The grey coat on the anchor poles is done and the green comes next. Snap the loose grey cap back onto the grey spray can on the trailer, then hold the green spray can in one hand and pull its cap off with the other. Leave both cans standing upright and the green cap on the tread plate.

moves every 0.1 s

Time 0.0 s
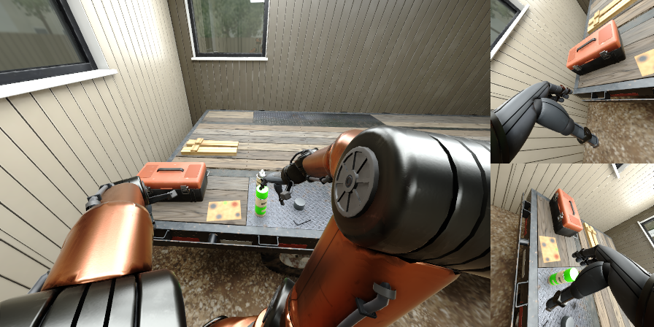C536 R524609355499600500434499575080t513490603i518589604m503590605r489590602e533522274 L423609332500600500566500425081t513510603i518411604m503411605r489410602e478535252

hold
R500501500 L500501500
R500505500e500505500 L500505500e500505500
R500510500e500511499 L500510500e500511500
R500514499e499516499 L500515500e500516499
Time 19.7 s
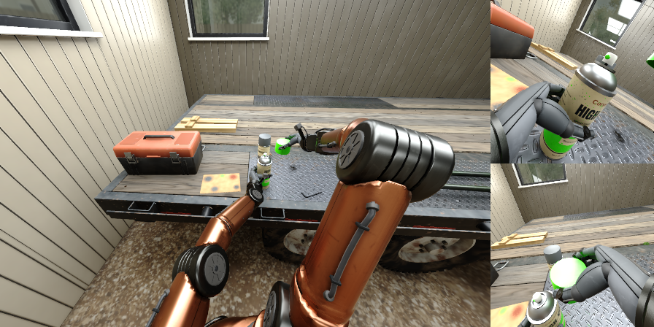C536 R544587407427557538546500589058t511505604i518574605m504577605r490575602e549532299 L523625407573521565567500426075t513504604i518417605m503416605r489417602e476599290

R531533500 L492498494t499507499r500493500
R520542500500502500500t501514499i499493500e513515517 L485496487
R511548499e514516518 L479493481
R506549499t501514500 L476491476
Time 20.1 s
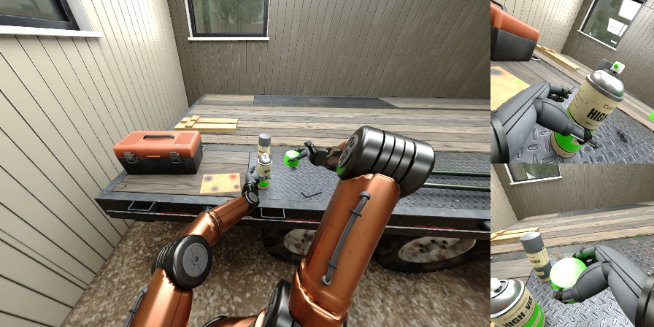C536 R555604407428557540549500587058t512505604i518574605m503576605r489575602e554538307 L517623402572521566567500426081t512511603i518411604m503411605r489410602e465590291

R502549500500501500500 L475486476
R502549499 L475482477
R501544499500501500500 L478477479
R502539499 L480475482
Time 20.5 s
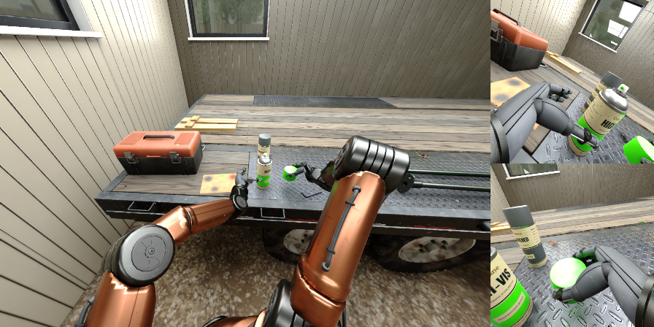C536 R556623407429557541550500587058t512504604i518574605m503576605r489575602e559547316 L507617393572521566567500426081t512511603i518411604m503411605r489410602e450576287

R502532499500501500500 L484477485
R501526500 L487482488
R501518500 L493489493
R501512500
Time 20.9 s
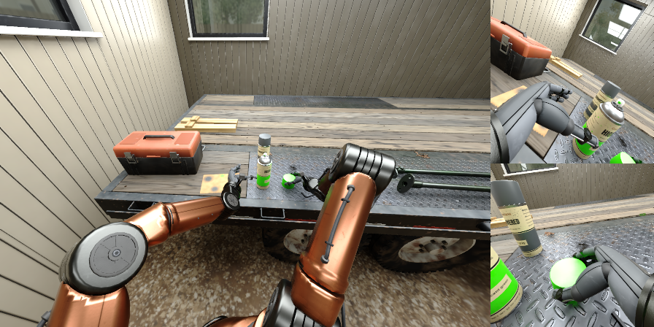C536 R556637407429557541550500586058t512504604i518574605m503576605r489575602e561554321 L500608387572521566567500426081t512511603i518411604m503411605r489410602e444568283

R501506500
hold
R500501499
hold
Rt500510500i500495500m500496500r500499500 L500500500
Rt500503500i500498500m500499500
R500500499t500499500i500501500m500501500r500501500
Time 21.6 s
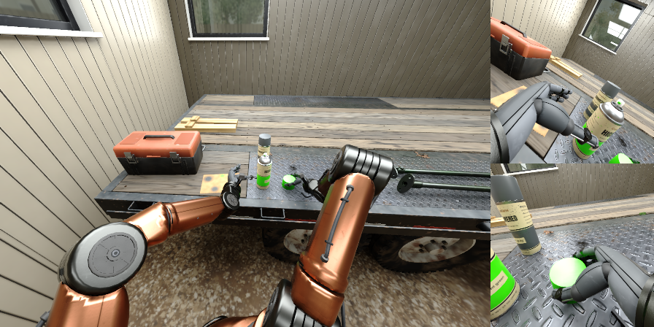C536 R557639407429557542551499586060t513503604i518575605m503577605r489575602e562555322 L501608387572521566567500426081t512511603i518411604m503411605r489410602e444568283

Rt500497500i500503500m500503500r500503500
Rt499495500i500505500m500505500r500506500
Rt499485498i499515498m500513500r500514500
R500498500t500488499i500512499m500511500
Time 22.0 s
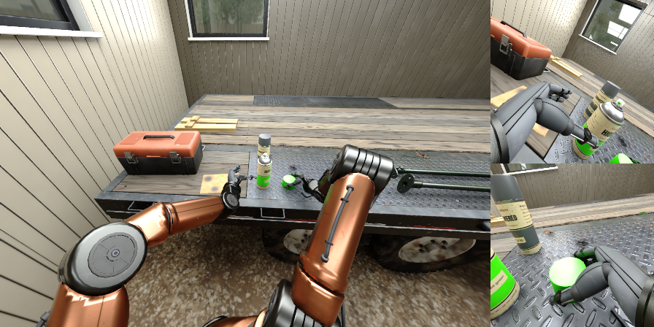C536 R557639407429557542551500586074t512496604i518582605m503583605r489582603e561555322 L501608387572521566567500426081t512511603i518411604m503411605r489410602e444568283

R503491498i500507499m500506500
R506483496
R510476494
R512470493
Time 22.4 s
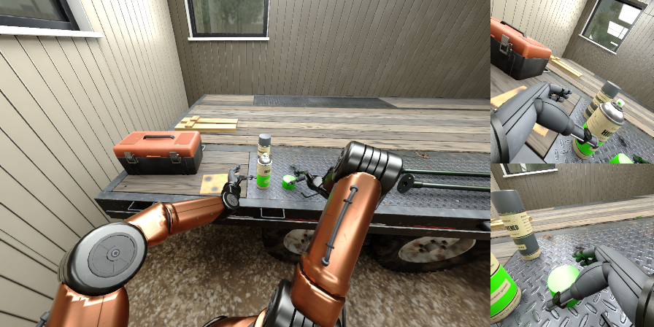C536 R559633405429557542551500586080t513489603i518589604m503589605r489589602e561551318 L501608387572521566567500426081t512511603i518411604m503411605r489410602e444568283

R514466492
R514465492t500501500
R513467492
R511472493
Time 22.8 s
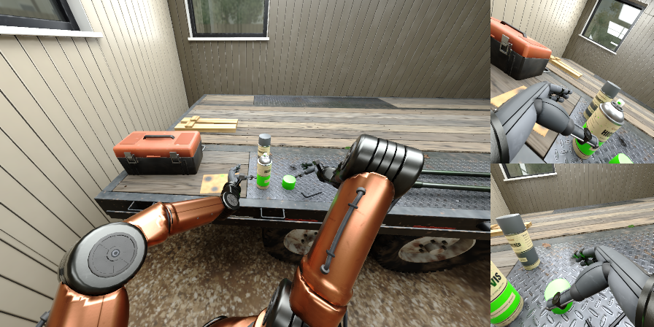C536 R566616402429557542551500586080t513490603i518589604m503589605r489590602e559543311 L501608387572521566567500426081t512511603i518411604m503411605r489410602e444568283

R510477495
R508481496
R504489497
hold
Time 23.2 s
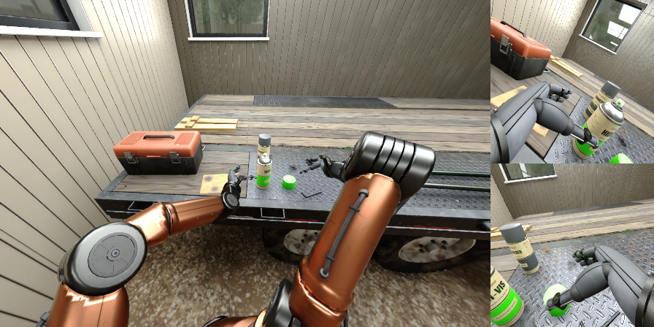C536 R568610400429557541550500586080t513490603i518589604m503589605r489590602e558540307 L501608387572521566567500426081t512511603i518411604m503411605r489410602e444568283

hold
R500500500
hold
hold
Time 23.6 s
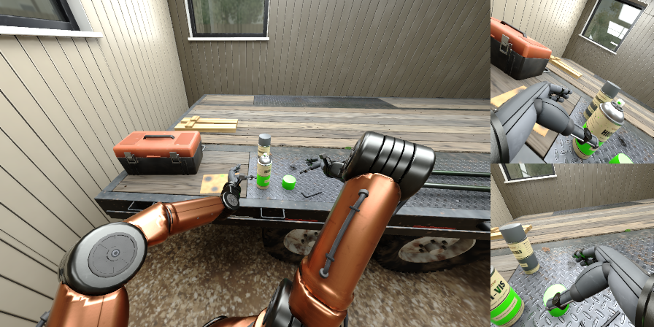C536 R568610400429557541550500586080t513490603i518589604m503589605r489590602e558540307 L501608387572521566567500426081t512511603i518411604m503411605r489410602e444568283

hold
hold
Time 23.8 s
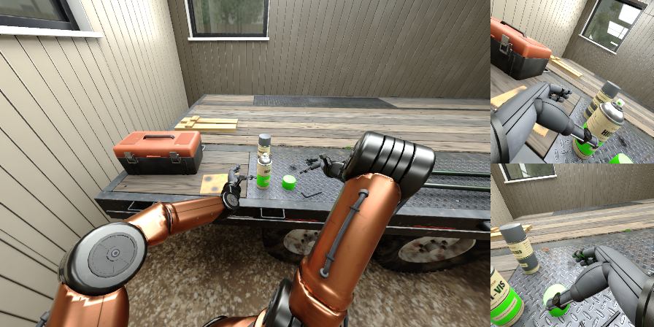C536 R568610400429557541550500586080t513490603i518589604m503589605r489590602e558540307 L501608387572521566567500426081t512511603i518411604m503411605r489410602e444568283

hold
hold
hold
hold
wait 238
done
